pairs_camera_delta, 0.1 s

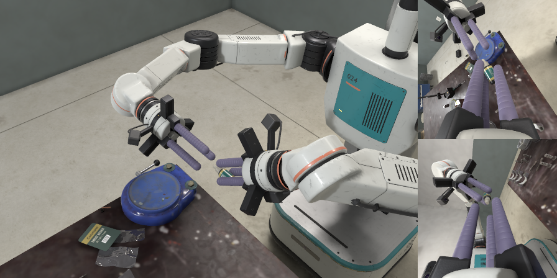R -11 36 825, 69 56 -46, -66 75 -7, 30. L 33 64 789, -54 9 84, 84 3 54, 23. Camera 810, 0 -74 -68

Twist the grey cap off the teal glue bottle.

R: position x=+6 y=+5 z=-3 rotation rx=+0.0 ry=-0.3 rz=-0.4 grip=-9 | L: position x=+0 y=+0 z=+0 grip=-9
